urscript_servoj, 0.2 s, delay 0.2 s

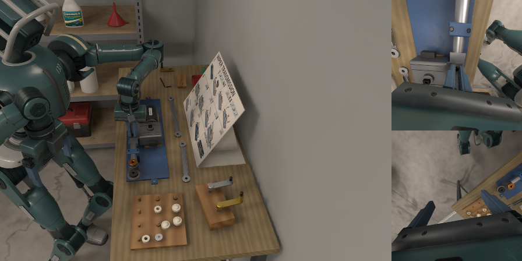R joints 113 63 -80 119 -64 111 -118, 339 -260 257, -1 -1 -100, 0 100 -1, 110. L joints 87 40 -86 124 89 -93 -165, 351 118 82, 0 0 -100, -93 -36 0, 9. Torso joints 371. Base. Camera 897 -712 928, -25 72 -65, 93 36 4
servoj([1.9787, 1.1009, -1.4004, 2.0841, -1.1220, 1.9362, -2.0582]) # right
rq_move(0) # right
servoj([1.5145, 0.6998, -1.4960, 2.1633, 1.5607, -1.6289, -2.8776]) # left
rq_move(235) # left
set_torso([0.371])
set_base([0.000, 0.000, 0.0000])

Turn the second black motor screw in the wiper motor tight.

servoj([1.5138, 0.7017, -1.4950, 2.1667, 1.5549, -1.6251, -2.8699]) # left
rq_move(200) # left
set_base([0.000, 0.000, -0.0001])
